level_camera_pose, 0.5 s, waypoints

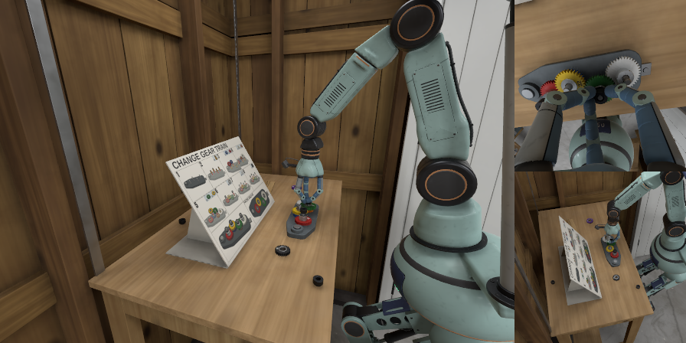R 173 340 783, -1 100 0, 87 1 50, 18, tips 0 -16 146, 15 8 146, -13 -12 139. Base. Camera 404, -1 29 96, 100 2 0
R543585446499600500587501550018t500500500i500500500m500500500 B500500500

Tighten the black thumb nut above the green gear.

R544585446500600500580500560032t500493500i504504501m489525508 B500501500
